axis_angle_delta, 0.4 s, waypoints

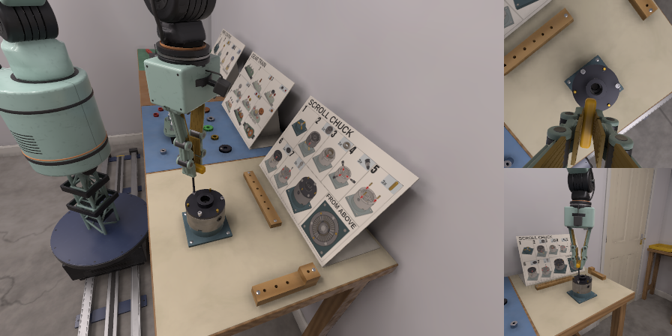R -227 -692 1051, 0 0 -100, -99 17 0, 14. Base. Camera -640 -920 1419, 77 15 -62, 27 -96 9

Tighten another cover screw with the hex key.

position: 0.0 0.0 0.5; rotation: 0.00 0.00 1.00 31.6; gripper: 1.1
base: 0.0 0.0 0.0
